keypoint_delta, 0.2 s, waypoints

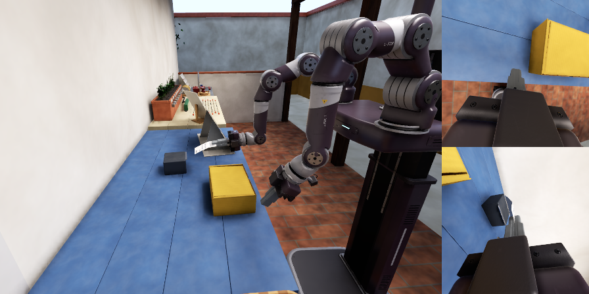R -37 407 1011, -99 11 -9, -11 -99 -1, 0. L 140 438 586, -50 85 20, -2 -24 97, 0. Base. Camera 1344, -1 39 92, 100 1 0

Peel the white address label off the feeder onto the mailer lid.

R505497499500494500501503500 L505498499500499500500499500 B500500500
